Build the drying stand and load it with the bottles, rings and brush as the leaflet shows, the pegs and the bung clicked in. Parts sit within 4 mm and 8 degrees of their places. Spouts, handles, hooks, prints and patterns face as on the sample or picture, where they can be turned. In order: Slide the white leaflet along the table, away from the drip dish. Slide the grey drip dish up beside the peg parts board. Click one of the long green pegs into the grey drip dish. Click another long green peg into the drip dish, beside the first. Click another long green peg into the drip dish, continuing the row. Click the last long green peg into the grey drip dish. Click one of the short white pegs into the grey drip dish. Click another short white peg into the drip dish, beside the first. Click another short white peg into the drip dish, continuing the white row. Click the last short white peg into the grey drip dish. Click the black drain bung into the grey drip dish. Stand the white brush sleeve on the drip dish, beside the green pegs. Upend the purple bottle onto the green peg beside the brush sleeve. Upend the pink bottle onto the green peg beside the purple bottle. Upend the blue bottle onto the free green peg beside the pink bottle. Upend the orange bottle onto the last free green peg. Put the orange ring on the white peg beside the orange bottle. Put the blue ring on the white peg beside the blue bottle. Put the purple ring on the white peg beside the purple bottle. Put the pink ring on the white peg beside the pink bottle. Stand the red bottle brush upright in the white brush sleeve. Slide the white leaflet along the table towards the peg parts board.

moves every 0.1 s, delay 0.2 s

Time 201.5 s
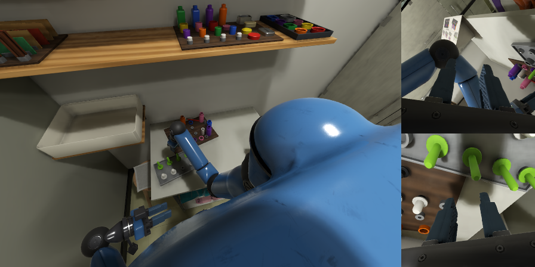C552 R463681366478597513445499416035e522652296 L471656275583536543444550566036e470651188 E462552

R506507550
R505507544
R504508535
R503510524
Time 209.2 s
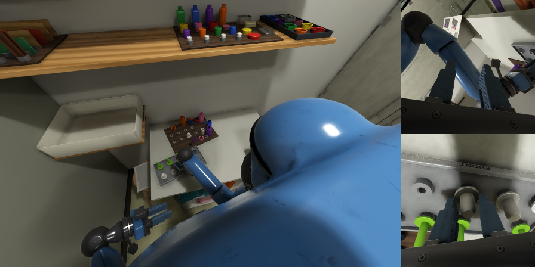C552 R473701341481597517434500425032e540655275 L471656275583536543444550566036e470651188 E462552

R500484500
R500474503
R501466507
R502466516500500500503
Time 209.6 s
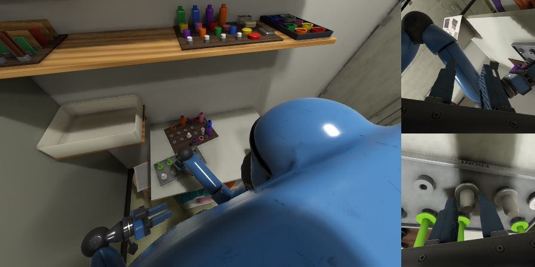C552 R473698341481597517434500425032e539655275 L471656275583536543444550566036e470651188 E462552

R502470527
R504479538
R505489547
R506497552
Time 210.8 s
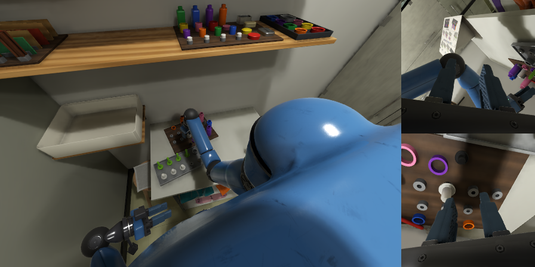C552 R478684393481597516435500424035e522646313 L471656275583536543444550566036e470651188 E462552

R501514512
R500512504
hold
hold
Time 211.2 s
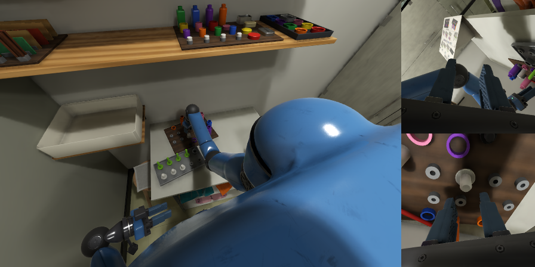C552 R480689405481597516434500424035e520642321 L471656274583536543444550566036e470651187 E462552

hold
R500508499
R500517499
R500520500
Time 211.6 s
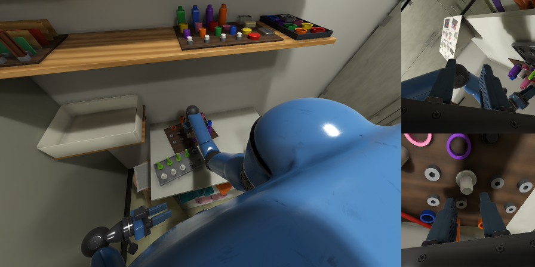C552 R480691405481597517434500425035e520642321 L471656275583536543444550566036e470651188 E462552

R500520500
R500517500
R500512499
R500506500
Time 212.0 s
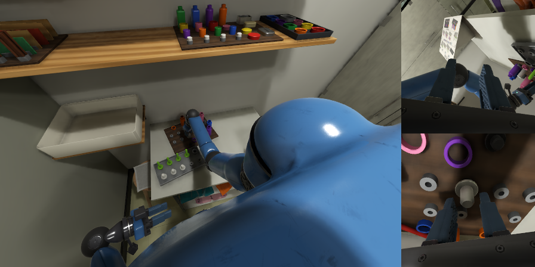C552 R480699405481597517434500424035e520642320 L471656275583536543444550566036e470651188 E462552

hold
hold
R500499500500500500465
hold
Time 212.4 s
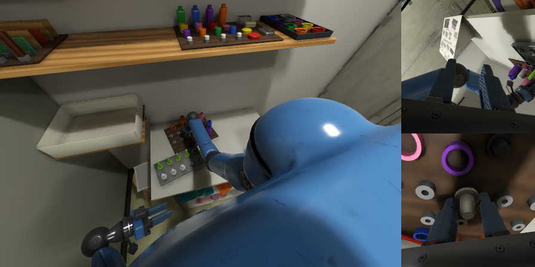C552 R480702405481597517434500424035e520642320 L471656275583536543444550566036e470651188 E462552

hold
hold
hold
hold
hold
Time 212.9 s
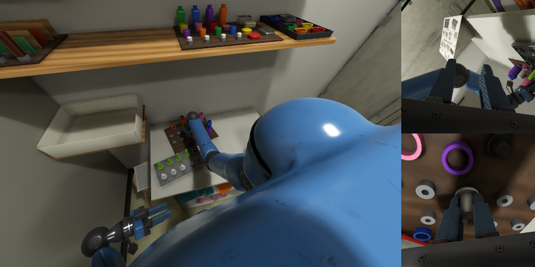C552 R480702405481597517434500424019e520642321 L471656275583536543444550566036e470651188 E462552

hold
R500489500
R500479499
R501476494
R502478487500501500500
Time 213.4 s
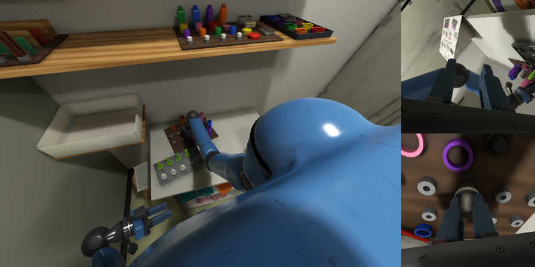C552 R480699405481597517434500425019e520642320 L471656275583536543444550566036e470651187 E462552

R503481475500502500500
R504484463500502500500
R505484455500503500500
R506482452499503500500
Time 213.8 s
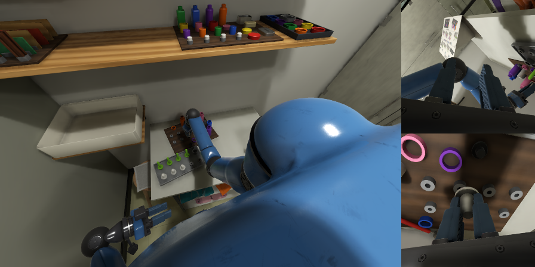C552 R481690396481597518433500426019e522645315 L471656274583536543444550566036e470651187 E462552

R506481450499503500500
R507483450499503500500
R506488450499503500500
R506494452500503500500
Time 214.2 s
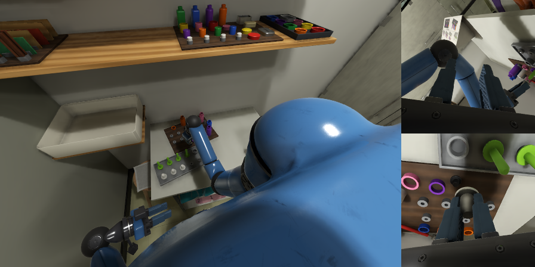C552 R483682375482597519429500429019e527652299 L471656275583536543444550566036e470651188 E462552

R505505458500502500500
R504517465499502500500
R503527473499502500500
R503533481
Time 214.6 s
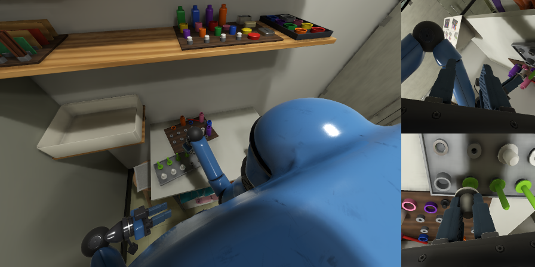C552 R486681356482597519427500432019e534655283 L471656275583536543444550566036e470651188 E462552

R502529489500501500500
R501521495
R500511498
hold
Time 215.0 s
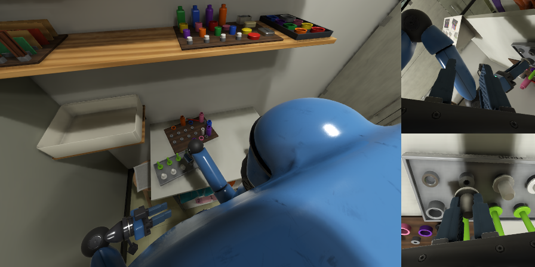C552 R487694348483597519425500434019e540655273 L471656275583536543444550566036e470651188 E462552

hold
hold
R500503501
R500507501
R500508501
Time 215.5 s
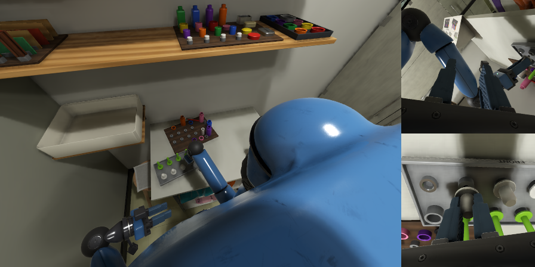C552 R487696348483597519425500434019e541655272 L471656275583536543444550566036e470651188 E462552

R500508500
R500508500
R500509499
R501515499499500500500
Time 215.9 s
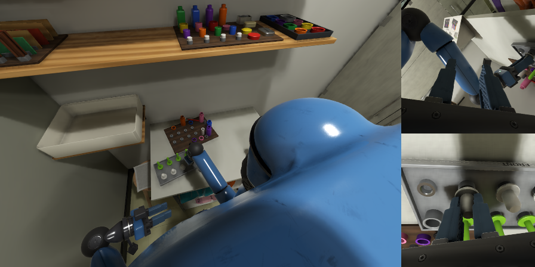C552 R487699348483597520425500434019e541655272 L471656275583536543444550566036e470651188 E462552

R502520498497500499500
R502521498497500498500
R503524497497500498500
R503523497497500498500
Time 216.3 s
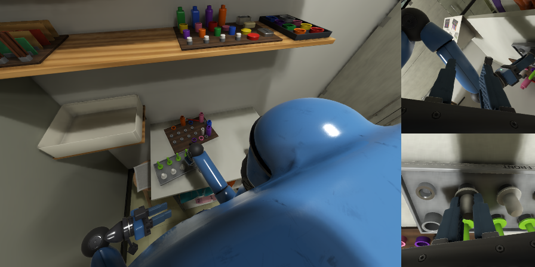C552 R487701349483597520425500434019e541655272 L471656275583536543444550566036e470651189 E462552

R503524497
R503524497496500498500
hold
hold
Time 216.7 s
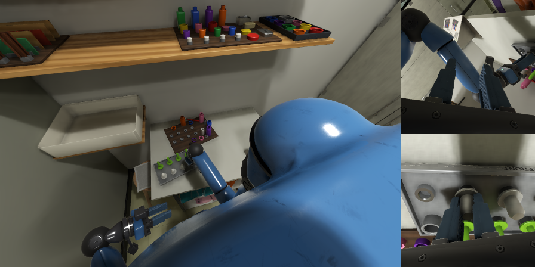C552 R487702350483597519425500434019e541655273 L471656275583536543444550566036e470651189 E462552

R502513498498500499500
R501503499500500500500
R500500500
R500498500500500501500
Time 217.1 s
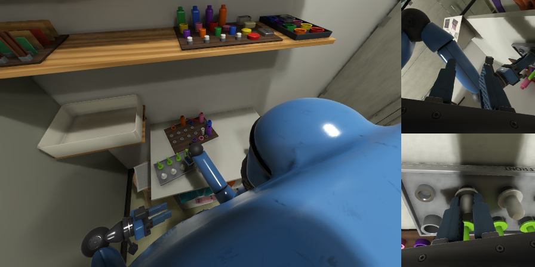C552 R487702349483597519425500434019e541655272 L471656275583536543444550566036e470651188 E462552

R500497500501500501500
hold
hold
hold
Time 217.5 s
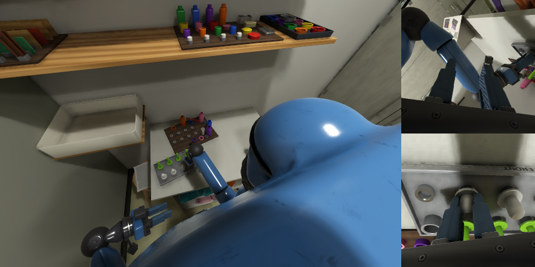C552 R487702348483597519425500434019e541655271 L471656275583536543444550566036e470651188 E462552

R500498500500500500512
hold
hold
hold
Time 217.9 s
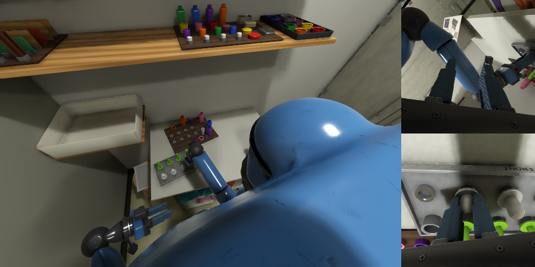C552 R487702348483597519425500434019e541655271 L471656274583536543444550566036e470651187 E462552

hold
hold
R500495500
R500486500
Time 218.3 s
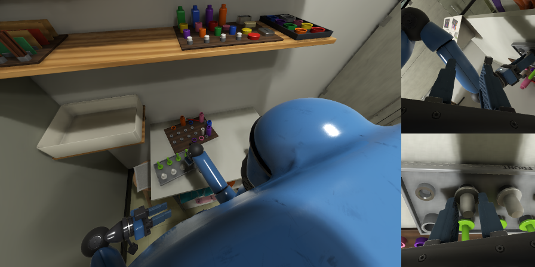C552 R487701348483597519425500434031e541655271 L471656275583536543444550566036e470651188 E462552

R499479500
R497475499
R490477498
R480482498
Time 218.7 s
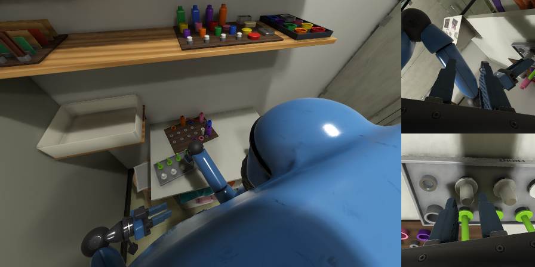C552 R487694348483597519425500434031e541655272 L471656275583536543444550566036e470651188 E462552

R470485497
R461485495
R456485494
R454485494
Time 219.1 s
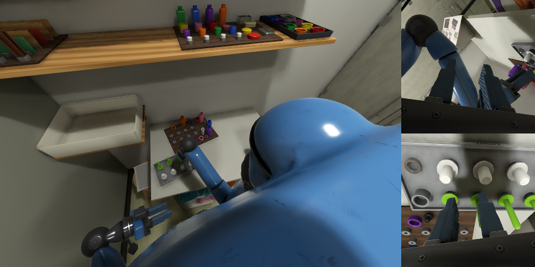C552 R476686347483597519425500434031e537655277 L471656275583536543444550566036e470651188 E462552

R454485494
R455485494
R458486495
R462487495
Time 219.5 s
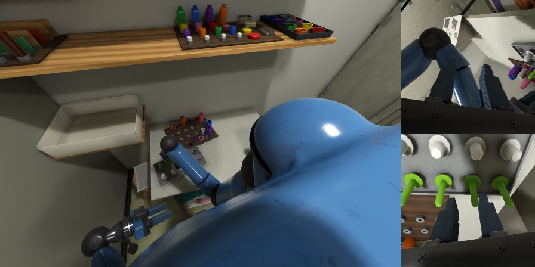C552 R456680344483597519425500434031e526654287 L471656275583536543444550566036e470651188 E462552

R470491496
R478498497
R486505498
R493510499501500501500
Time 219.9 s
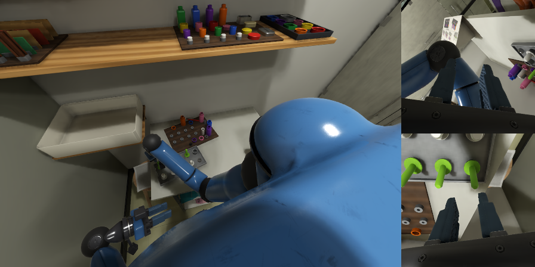C552 R440675342483597519425500434031e513651292 L471656275583536543444550566036e471651188 E462552

R498510500
R500505500
hold
hold
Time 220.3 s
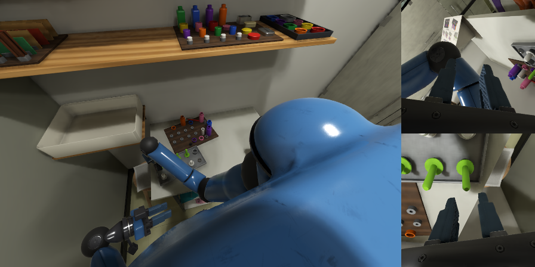C552 R437679342483596520425500434031e512650292 L471656275583536543444550566036e470651188 E462552

R500511500
R500522500
R500527500
R500528500
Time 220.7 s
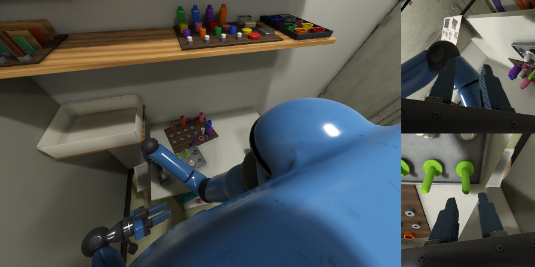C552 R437682342483596520425500434031e513650292 L471656275583536543444550566036e470651188 E462552

R500528500
R500527499
R501524499
R501519500
